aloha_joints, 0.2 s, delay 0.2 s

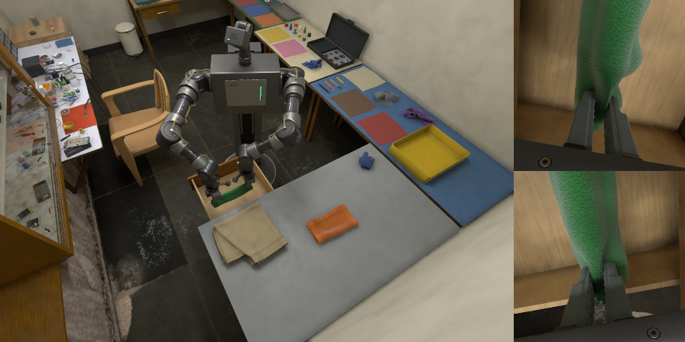R joints 89 19 -123 85 -57 2 -140, 547 -195 787, 0 0 -100, 89 45 0, 11. L joints 87 -6 -119 87 -61 -1 -60, 457 -13 787, 0 0 -100, -90 -44 0, 11. Torso joints 735. Base. Camera 1220 -4 2038, -56 3 -83, 5 100 1
[1.520, -0.111, -2.081, 1.510, -1.064, -0.019, -1.052, 0.10, 1.561, 0.329, -2.151, 1.483, -0.990, 0.042, -2.439, 0.10, 0.735, 0.000, 0.000, 0.000]

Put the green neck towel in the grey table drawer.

[1.421, -0.135, -2.139, 1.397, -1.006, -0.056, -1.117, 0.06, 1.462, 0.295, -2.181, 1.371, -0.923, 0.018, -2.499, 0.06, 0.735, 0.000, 0.000, 0.000]
